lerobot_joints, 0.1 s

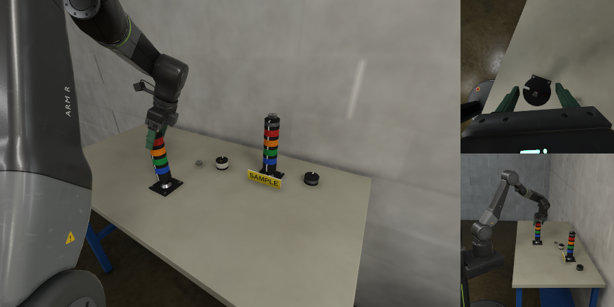R joints 5 40 74 28 63 -91, 615 -12 190, 12 41 -91, 96 -27 0, 75. Torso joints 473. Camera -37 -194 481, 87 -8 -49, -11 -99 -4
{"j1.pos": 4.8, "j2.pos": 40.1, "j3.pos": 74.1, "j4.pos": 27.6, "j5.pos": 63.5, "j6.pos": -91.2, "grip.pos": 68, "t1.pos": 473.3}

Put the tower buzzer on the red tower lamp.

{"j1.pos": 5.0, "j2.pos": 39.8, "j3.pos": 74.0, "j4.pos": 27.5, "j5.pos": 63.9, "j6.pos": -91.2, "grip.pos": 68, "t1.pos": 473.4}
